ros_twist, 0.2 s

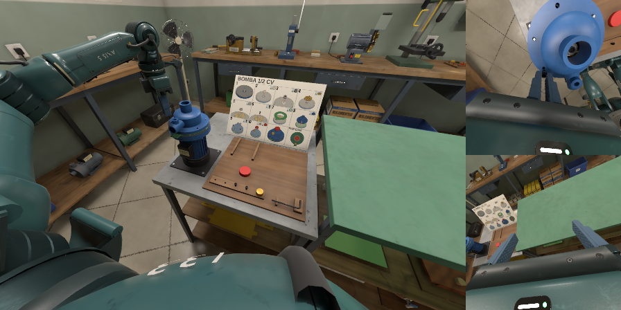R 214 -502 483, 86 4 -50, -4 -99 -14, 110. L 499 420 242, 0 -1 -100, -54 -84 1, 9. Base. Head 20 42. Camera 107 29 495, 69 26 -68, 35 -94 0

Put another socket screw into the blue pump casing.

right_twist: {linear: {x: 0.000, y: 0.000, z: 0.000}, angular: {x: 0.00, y: 0.00, z: 0.00}}
right_gripper: {position: 0.110}
left_twist: {linear: {x: 0.001, y: 0.000, z: -0.022}, angular: {x: 0.00, y: 0.00, z: 0.00}}
left_gripper: {position: 0.000}
cmd_vel: {linear: {x: 0.000, y: 0.000}, angular: {z: 0.00}}
head: {pan: 0.00, tilt: 0.00}
